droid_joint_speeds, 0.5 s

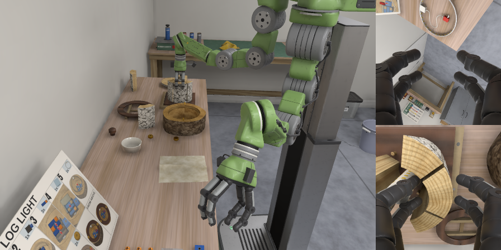R joints 44 5 57 42 133 131 4, 433 -534 136, 0 0 -100, 8 100 0, 50, tips 18 -33 146, 18 33 147, -18 33 147, -18 -34 147. L joints 53 -10 56 80 145 109 108, 407 619 252, 36 46 -81, -87 -14 -47, 51, tips 18 33 147, 18 -33 147, -18 -33 147, -18 33 147. Torso joints 828. Base. Camera 540 1124 779, -8 -87 -48, -100 8 3

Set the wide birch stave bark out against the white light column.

[-0.03, -0.10, 0.22, 0.06, -0.11, 0.17, -0.10, 0.60, 0.000, 0.000, 0.000, 0.000, 0.000, 0.000, 0.000, 0.000, 0.000, 0.000, 0.003, 0.000, 0.00, 0.00, 0.00, 0.00, 0.00, 0.00, 0.00, 0.60, 0.000, 0.000, 0.000, 0.000, 0.000, 0.000, 0.000, 0.000, 0.000, 0.000, 0.000, 0.000, 0.000, 0.000, 0.000, 0.000]
